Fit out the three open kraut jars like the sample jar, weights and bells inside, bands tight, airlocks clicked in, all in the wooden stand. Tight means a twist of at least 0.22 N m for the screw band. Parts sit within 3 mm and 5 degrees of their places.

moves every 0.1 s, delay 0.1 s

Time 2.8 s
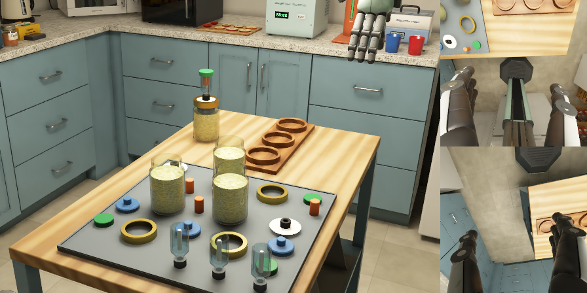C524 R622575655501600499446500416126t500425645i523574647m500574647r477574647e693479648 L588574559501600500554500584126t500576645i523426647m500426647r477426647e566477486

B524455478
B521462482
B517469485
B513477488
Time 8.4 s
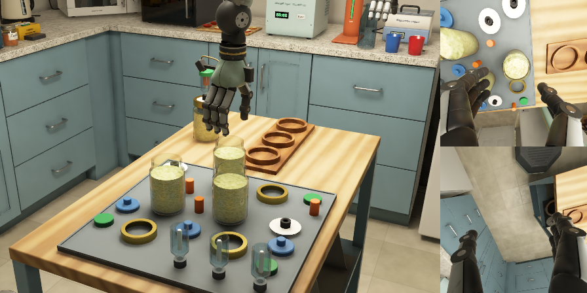C524 R635574685501600500440500420126t500425645i523574647m500574647r477574647e707479677 L505612534500600500563500578085t500552645i523450647m500450647r477450647e554510485

L500509503
L501513501e496514505
L501515499
L501516499
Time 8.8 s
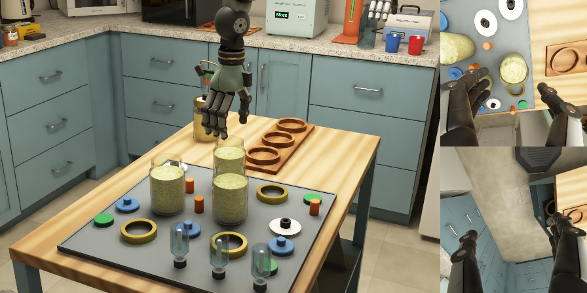C524 R635574686501600500440500420126t500425645i523574647m500574647r477574647e707479677 L505616536500600500563500578085t500552645i523450647m500450647r477450647e553513487

L501516500
L502515500t500497500i500501500m500501500r500501500
L501513500t500494500i500504500m500504500r500504500
L501511499
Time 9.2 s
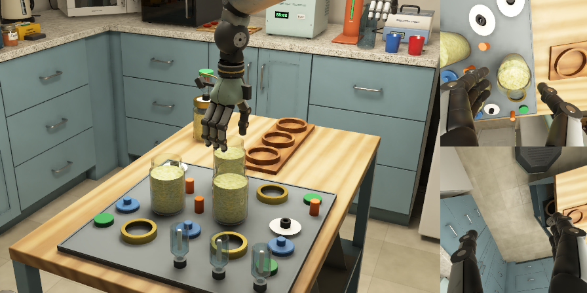C524 R635574685501600500440500420126t500425645i523574647m500574647r477574647e707479677 L505623536500600500563500578084t500552645i523450647m500450647r477450647e552517488

L501507499t500497500i500505500m500505500r500505500
L502504499i500505500m500505500r500505500
Lt500499500i500505500m500505500r500505500
L501499500t500498500i500505500m500505500r500505500
